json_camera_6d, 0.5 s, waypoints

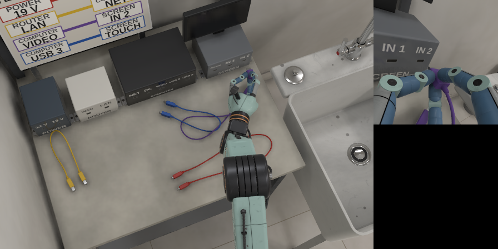R 199 -153 1546, 24 -85 47, 96 28 2, 7, tips 0 -10 145, 11 5 147, -12 6 147. Base. Camera 1454, 1 -36 -93
{"arm": {"position": [0.199, -0.153, 1.546], "rotation": [0.149, -0.448, -0.882, 0.960, 0.278, 0.020], "gripper": 0.007, "thumb": [0.000, -0.010, 0.145], "index": [0.011, 0.005, 0.147], "middle": [-0.012, 0.006, 0.147]}, "base": [0.000, 0.000, 0.000]}

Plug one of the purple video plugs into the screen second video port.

{"arm": {"position": [0.194, -0.169, 1.576], "rotation": [0.007, -0.401, -0.916, 0.992, 0.121, -0.045], "gripper": 0.000, "thumb": [0.000, -0.002, 0.141], "index": [-0.004, -0.002, 0.138], "middle": [0.003, -0.002, 0.138]}, "base": [0.000, 0.000, 0.000]}
